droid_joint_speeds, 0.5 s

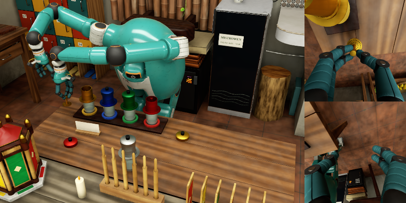R joints 115 121 -93 124 107 -86 124, 324 -436 894, -14 2 -99, -15 -99 0, 78, tips 0 -48 146, 12 47 147, -12 47 147. L joints 130 0 -83 57 -78 84 81, 416 -240 870, 1 -1 -100, 100 -6 1, 4, tips 0 9 145, 12 -13 147, -12 -11 146. Torso joints 386. Base. Camera 1423 823 1723, -74 -41 -54, -47 88 -2

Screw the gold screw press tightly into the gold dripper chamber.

[0.25, -0.74, 0.03, -0.31, 0.54, -0.35, 0.63, 0.38, 0.000, 0.000, 0.000, 0.000, 0.000, 0.000, 0.000, 0.000, 0.000, 0.29, 0.48, 0.12, 0.48, 0.28, 0.19, 0.68, 1.00, 0.000, -0.006, -0.002, 0.000, 0.002, -0.001, 0.000, 0.004, -0.002, -0.002, 0.000, 0.000, 0.000]
